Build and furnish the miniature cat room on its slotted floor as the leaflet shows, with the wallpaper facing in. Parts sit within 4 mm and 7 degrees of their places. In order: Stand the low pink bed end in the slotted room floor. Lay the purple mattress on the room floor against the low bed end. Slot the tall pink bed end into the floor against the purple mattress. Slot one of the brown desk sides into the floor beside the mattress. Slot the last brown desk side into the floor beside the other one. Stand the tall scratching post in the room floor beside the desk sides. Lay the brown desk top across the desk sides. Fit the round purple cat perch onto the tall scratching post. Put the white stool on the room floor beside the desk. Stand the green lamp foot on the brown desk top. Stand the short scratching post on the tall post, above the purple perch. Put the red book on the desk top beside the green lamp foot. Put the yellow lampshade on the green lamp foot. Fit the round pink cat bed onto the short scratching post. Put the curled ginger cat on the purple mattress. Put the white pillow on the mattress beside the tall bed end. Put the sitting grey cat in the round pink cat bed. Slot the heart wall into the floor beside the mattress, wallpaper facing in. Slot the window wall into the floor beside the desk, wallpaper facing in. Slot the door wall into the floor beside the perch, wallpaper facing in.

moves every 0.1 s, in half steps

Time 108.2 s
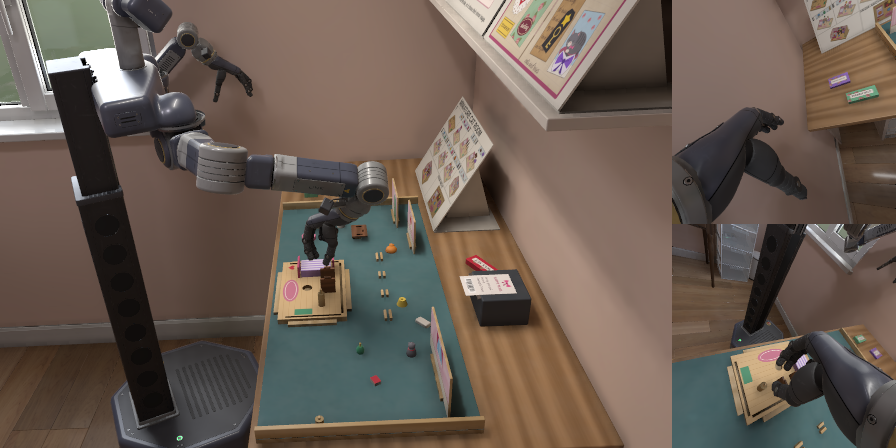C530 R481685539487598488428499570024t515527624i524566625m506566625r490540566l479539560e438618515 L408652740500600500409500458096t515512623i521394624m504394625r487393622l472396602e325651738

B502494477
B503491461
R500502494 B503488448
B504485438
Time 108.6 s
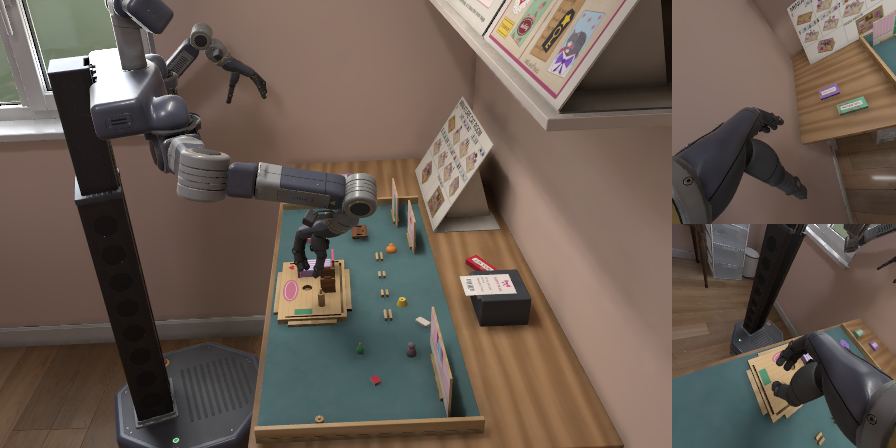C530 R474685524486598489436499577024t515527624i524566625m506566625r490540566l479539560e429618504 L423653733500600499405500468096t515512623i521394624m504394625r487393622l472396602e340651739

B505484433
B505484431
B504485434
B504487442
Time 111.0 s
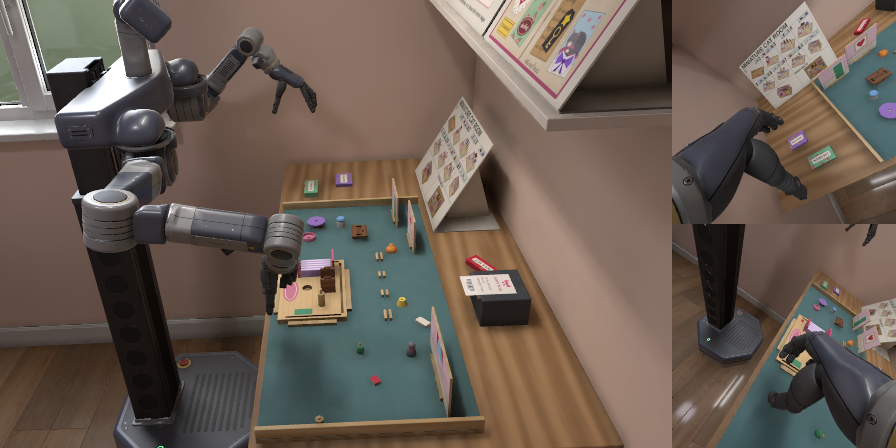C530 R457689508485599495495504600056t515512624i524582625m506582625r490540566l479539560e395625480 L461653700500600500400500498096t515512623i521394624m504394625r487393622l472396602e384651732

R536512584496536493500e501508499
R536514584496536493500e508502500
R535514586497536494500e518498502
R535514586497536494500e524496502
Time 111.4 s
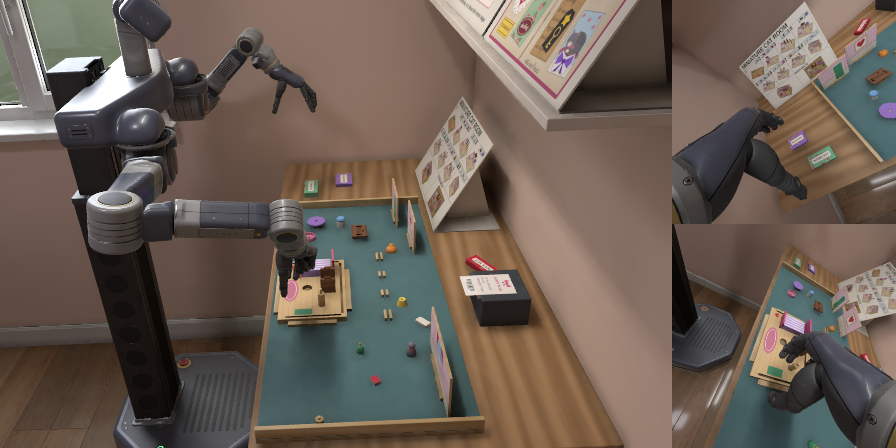C530 R465692527488599496521507597056t515512624i524582625m506582625r490540566l479539560e397626480 L461653700500600500400500498096t515512623i521394624m504394625r487393622l472396602e384651732

R536512584497536494500e531492504
R535512583499536493500e541486508
R535512583499536493500e551476512
R536512584497536494500e565464518
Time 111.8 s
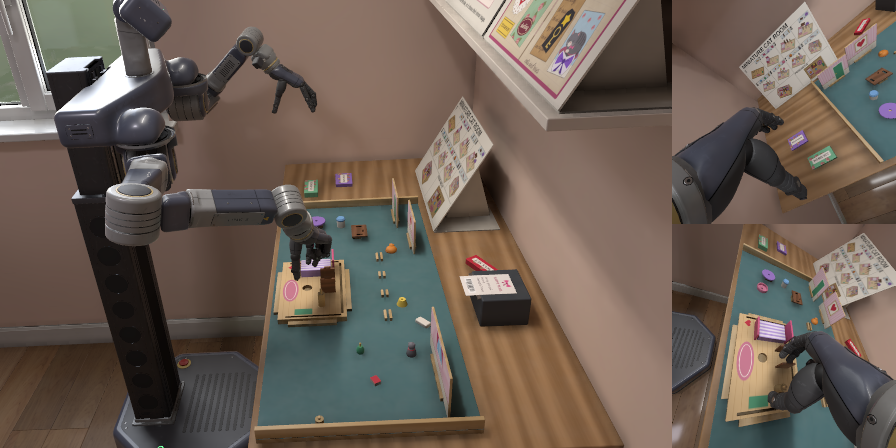C530 R473695545490599497547508588056t515512624i524582625m506582625r490540566l479539560e406622481 L461652700500600500400500498096t515512623i521394624m504394625r487393622l472396602e384651732

R536514584497536494500
R536514584497536494500e581470533
R535514586497536494500e584494536
R536512584500536494500e587496544
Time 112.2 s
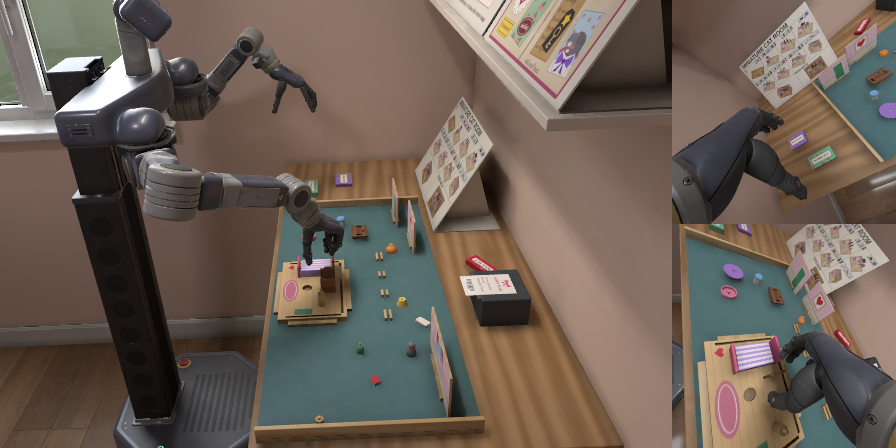C530 R481698564492600497569508572056t515512624i524582625m506582625r490540566l479539560e424616488 L461653700500600500400500498096t515512623i521394624m504394625r487393622l472396602e384651732

R536512584500536494500e589500553
R536512584499536493500
R538512586499536493500
R539512584499538493500
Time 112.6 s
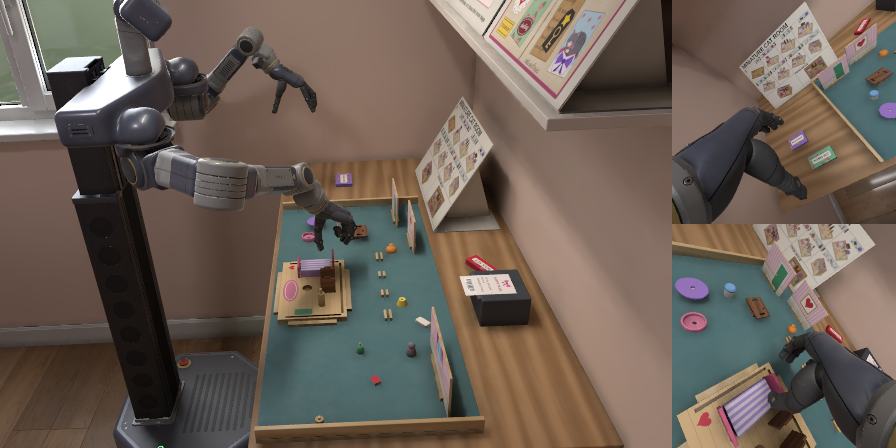C530 R489701582494600499586505551056t515512624i524582625m506582625r490540566l479539560e443620500 L461653700500600500400500498096t515512623i521394624m504394625r487393622l472396602e384651731

R538512583499538496500e577540581
R535514583499536496500e571534592
R536512584500536494500e563532598
R535512583500536494500e556532605
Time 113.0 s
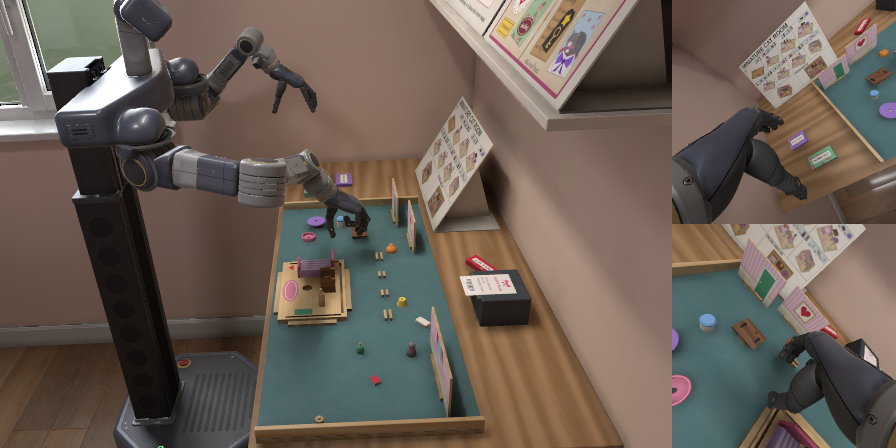C530 R498704601497600499597503526056t515512624i524582625m506582625r490540566l479539560e458628520 L461653700500600500400500498096t515512623i521394624m504394625r487393622l472396602e384651732

R535512580500536494500e543528606
R532512577502534496500e532530603
R525508561500526497500e521520588
R517506541500518497500
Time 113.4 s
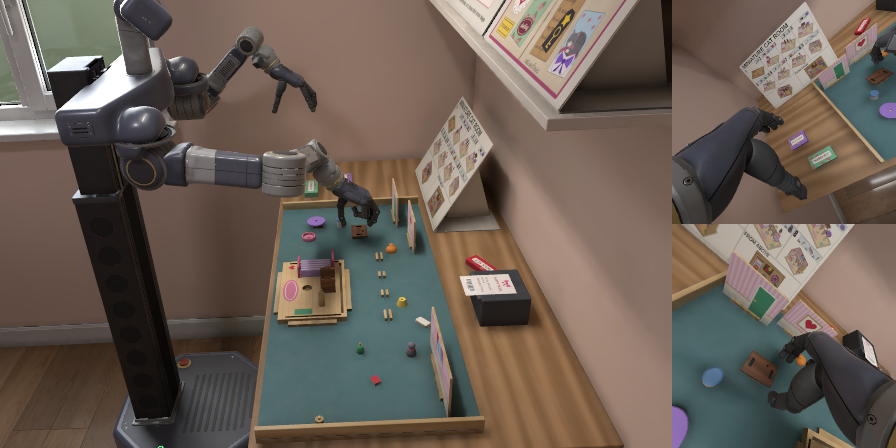C530 R505707617499600500600501502056t515512624i524582625m506582625r490540566l479539560e465634541 L461653700500600499400500498096t515512623i521394624m504394625r487393622l472396602e383651731

R509504524500512497500
R505500511
R500498503501502499500
hold
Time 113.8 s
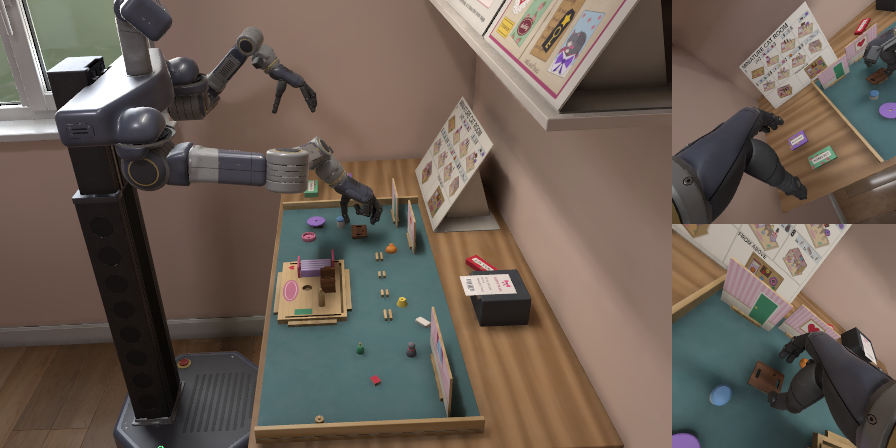C530 R507708621500600500600500496056t515512624i524582625m506582625r490540566l479539560e466635547 L461653700500600500400500498096t515512623i521394624m504394625r487393622l472396602e383651731

hold
R499500499
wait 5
R499498496
hold
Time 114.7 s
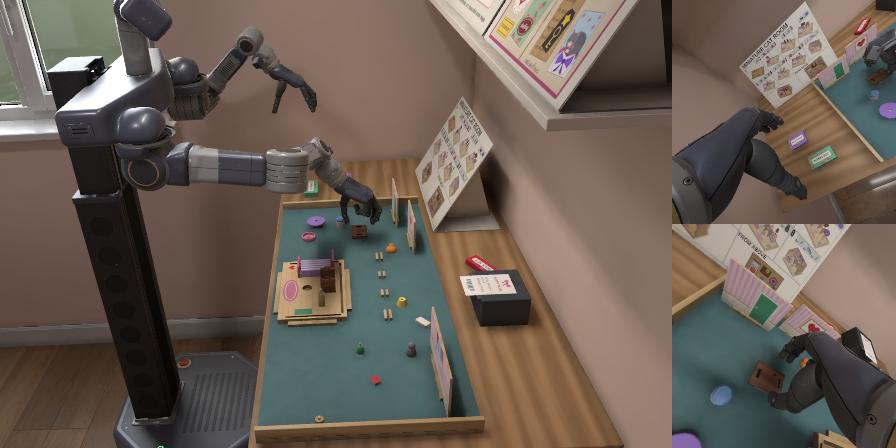C530 R507708621500600500600500496056t515512624i524582625m506582625r490540566l479539560e466635547 L461653700500600499400500498096t515512623i521394624m504394625r487393622l472396602e383651731

hold
hold
R497506500500496500500
R494514503500492500500
R496526501500492500500
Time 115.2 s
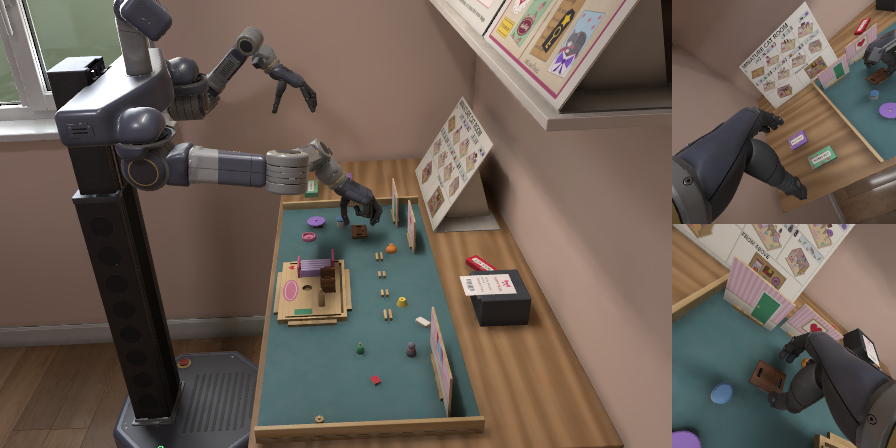C530 R507709621500600500600500499056t515512624i524582625m506582625r490540566l479539560e466636546 L461653700500600499400500498096t515512623i521394624m504394625r487393622l472396602e383651731

R497536500
R497532500500498500500e500514508
R497524500
R499510499
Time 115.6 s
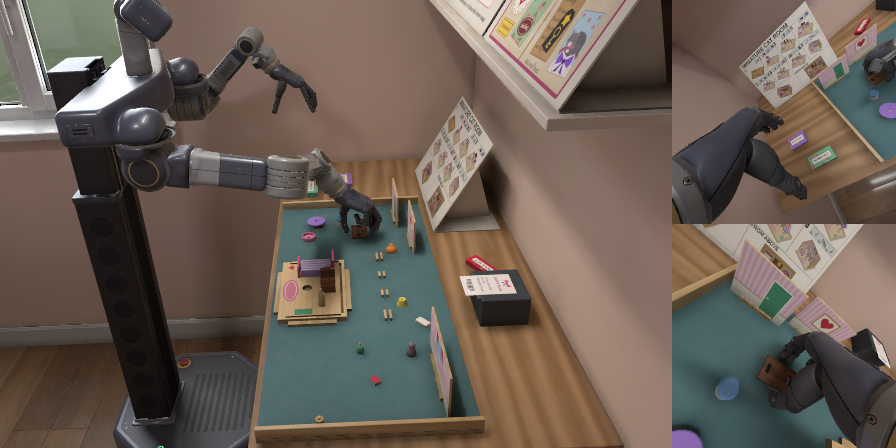C530 R506716622500600500600500501056t515512624i524582625m506582625r490540566l479539560e466639547 L461653700500600499400500498096t515512623i521394624m504394625r487393622l472396602e384651732

hold
hold
Rt500506500i500495500m500495500
hold
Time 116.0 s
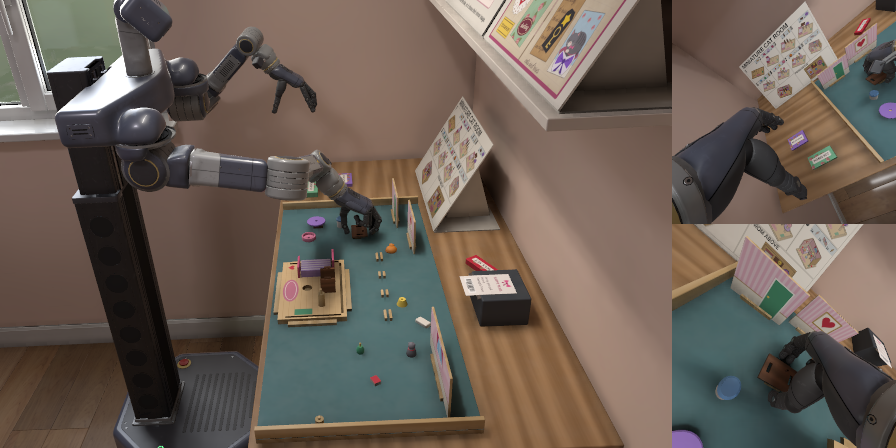C530 R506716622500600500600500501051t515514624i524580625m506580625r490540566l479539560e466640547 L461653700500600499400500498096t515512623i521394624m504394625r487393622l472396602e384651732

Ri500495500m500495500
Rt500504500i500495500m500495500
Rt500504500i500495500m500495500
Ri500495500m500495500
